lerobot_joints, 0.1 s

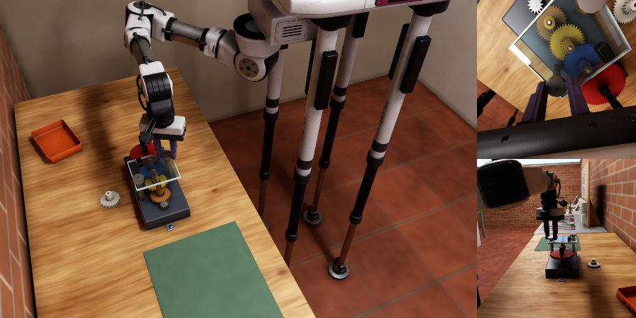R joints 41 97 -80 135 101 -92 26, 541 155 982, 1 1 -100, 93 -37 0, 29. Torso joints 655. Base. Camera 592 1016 1850, -20 -66 -73, -96 28 1
{"j1.pos": 41.0, "j2.pos": 97.0, "j3.pos": -80.2, "j4.pos": 134.5, "j5.pos": 101.4, "j6.pos": -91.6, "j7.pos": 26.0, "grip.pos": 26, "t1.pos": 655.1, "forward.pos": 0.0, "left.pos": 0.0, "turn_left.pos": 0.0}

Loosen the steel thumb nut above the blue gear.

{"j1.pos": 40.4, "j2.pos": 94.9, "j3.pos": -79.2, "j4.pos": 134.3, "j5.pos": 100.5, "j6.pos": -94.2, "j7.pos": -5.0, "grip.pos": 0, "t1.pos": 655.1, "forward.pos": 0.1, "left.pos": 0.0, "turn_left.pos": 0.0}
